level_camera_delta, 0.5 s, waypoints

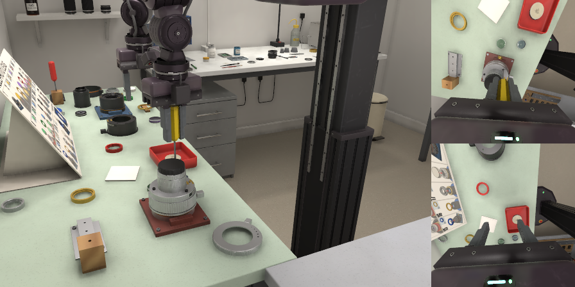R -191 289 980, -1 100 0, 92 1 40, 62. L -84 303 739, 0 100 -1, 83 1 56, 20. Base. Camera 471, 0 40 92, 100 -1 0

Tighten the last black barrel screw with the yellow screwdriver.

R500500500 L503501501501599499481 B500500500
